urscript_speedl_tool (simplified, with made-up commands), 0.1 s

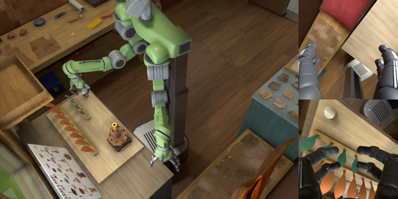R -543 1360 1096, 1 100 -1, 96 -1 -27, 34, tips 18 -25 131, 18 25 131, -18 25 130, -18 -25 131. L 2 1351 570, 1 98 -20, -98 5 21, 126, tips 18 74 147, 18 -74 147, -18 -74 147, -18 74 147. Base. Camera 1540, -5 80 60, 100 6 0

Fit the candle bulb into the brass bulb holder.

right: speedl(in_tool([0.180, -0.100, 0.081, -0.01, 0.00, -0.74]), a=5)
right: rq_move(187)
right: set_thumb([0.000, 0.000, 0.000])
right: set_index([0.000, 0.000, 0.000])
right: set_middle([0.000, 0.000, 0.000])
right: set_ring([0.000, 0.000, 0.000])
left: speedl(in_tool([0.000, 0.000, 0.000, 0.00, 0.00, 0.00]), a=5)
left: rq_move(0)
left: set_thumb([0.000, 0.000, 0.000])
left: set_index([0.000, 0.000, 0.000])
left: set_middle([0.000, 0.000, 0.000])
left: set_ring([0.000, 0.000, 0.000])
set_base([0.000, 0.000, 0.00])
